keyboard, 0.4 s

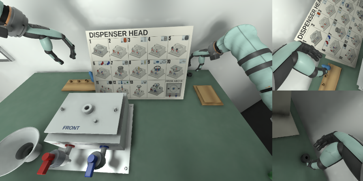R 291 328 444, -1 100 -1, -46 0 89, 39, tips 13 13 105, 20 65 105, 6 65 106. L -254 168 311, 0 100 0, -55 0 -83, 28, tips 12 -19 105, 20 -59 105, 6 -60 106. Base. Camera 389, -4 75 66, 100 5 0

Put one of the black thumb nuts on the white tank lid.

R> f8 w3
